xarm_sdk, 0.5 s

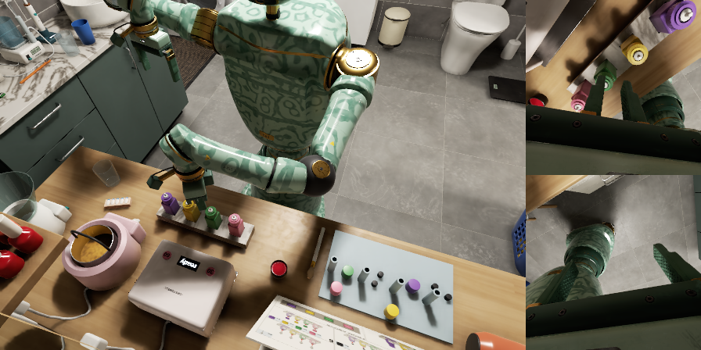R 289 -282 284, 0 0 -100, 0 -100 0, 110. L 523 33 134, 1 0 -100, -70 -72 -1, 24. Base. Camera 792 431 805, -50 -36 -79, -54 84 -4
right.set_servo_cartesian([289.0, -281.6, 284.0, -179.9, 0.1, 0.0])
right.set_gripper_position(850)
left.set_servo_cartesian([522.9, 32.7, 133.8, -179.6, -0.4, -44.3])
left.set_gripper_position(184)
base.move(0.0, 0.0, 0.0)

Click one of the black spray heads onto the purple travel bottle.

right.set_servo_cartesian([288.8, -281.1, 284.2, -180.0, 0.1, 0.0])
left.set_servo_cartesian([490.3, 173.1, 133.9, -179.6, -0.1, -28.7])
left.set_gripper_position(187)
base.move(0.2, -0.2, 0.0)
